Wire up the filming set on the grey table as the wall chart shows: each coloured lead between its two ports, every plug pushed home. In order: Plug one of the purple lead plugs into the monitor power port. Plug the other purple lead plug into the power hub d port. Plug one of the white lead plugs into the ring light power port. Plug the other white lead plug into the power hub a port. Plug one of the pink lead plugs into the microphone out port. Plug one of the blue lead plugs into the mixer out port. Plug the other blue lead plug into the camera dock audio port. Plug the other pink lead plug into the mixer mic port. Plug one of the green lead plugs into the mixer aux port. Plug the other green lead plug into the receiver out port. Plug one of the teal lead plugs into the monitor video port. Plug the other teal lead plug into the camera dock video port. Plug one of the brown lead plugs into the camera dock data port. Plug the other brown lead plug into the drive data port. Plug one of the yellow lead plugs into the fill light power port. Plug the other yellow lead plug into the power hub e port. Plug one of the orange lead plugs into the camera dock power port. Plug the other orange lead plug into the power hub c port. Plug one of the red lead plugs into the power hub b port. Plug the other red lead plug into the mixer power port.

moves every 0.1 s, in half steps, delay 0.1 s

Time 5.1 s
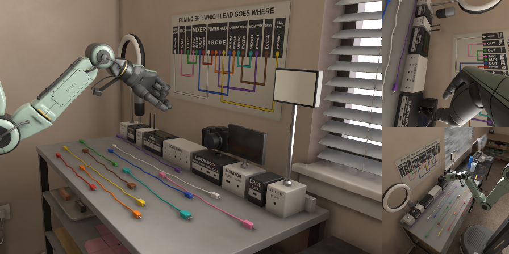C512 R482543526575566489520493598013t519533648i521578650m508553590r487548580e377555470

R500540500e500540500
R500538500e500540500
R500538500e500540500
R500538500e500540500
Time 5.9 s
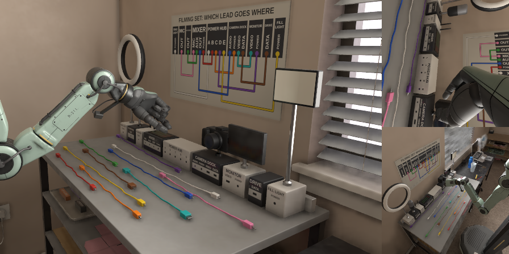C512 R482561526575566489520493598013t519533648i521578650m508553590r487548580e377573470

R500538500e500540500
R500532500e503538501
R500524500e508536503
R500514500e505522502
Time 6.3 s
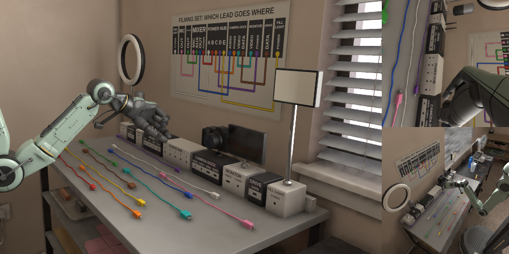C512 R482569526575566489520493598013t519533648i521578650m508553590r487548580e377584470

hold
hold
hold
hold
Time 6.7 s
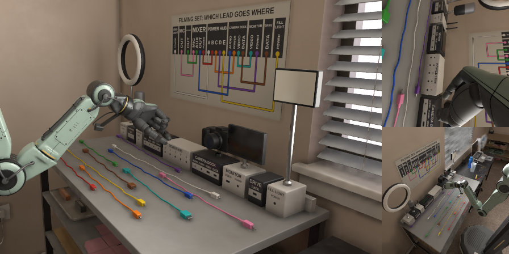C512 R482570526575566489520493598013t519533648i521578650m508553590r487548580e378584470

R504524516
R508548531
R510560541
R511564545
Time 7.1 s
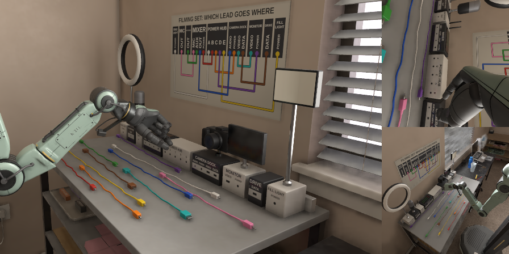C512 R484578532574566489521494598013t519533648i521579650m508553590r487548580e376584470

R508556538
R507542528502498499500
R502522516
R500508504
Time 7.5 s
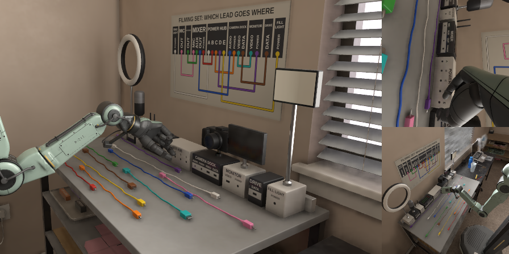C512 R486587538574566489520493598013t519533648i521579650m508553590r487548580e375585471

hold
hold
R507508502
R512518504
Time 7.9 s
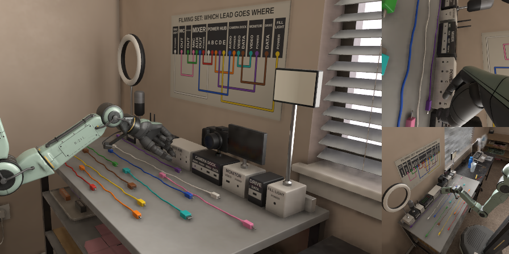C512 R486588538575566490520493598013t519533648i521579650m508553590r487548580e375585471

R514520503
R512520504
R512520504
R510522503
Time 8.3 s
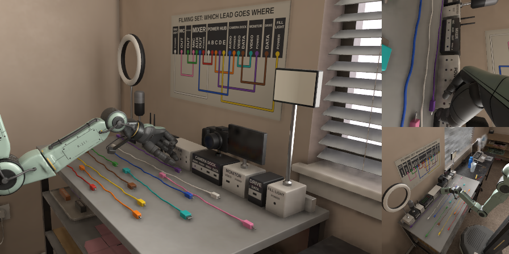C512 R489593539575566490520493598013t519533648i521579650m508553590r487548580e376584471

R507524502500502500500
R503524501
R500522500
R495522498
